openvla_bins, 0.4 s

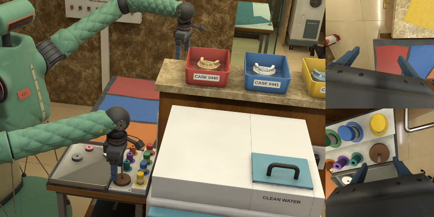R -159 217 1535, -4 87 49, -16 48 -86, 72. L 97 -275 2164, -4 87 49, -39 44 -81, 110. Base. Camera 998, 4 -87 -49

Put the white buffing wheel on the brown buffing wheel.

104 100 157 127 128 128 158 128 128 128 128 128 128 255 128 128 128
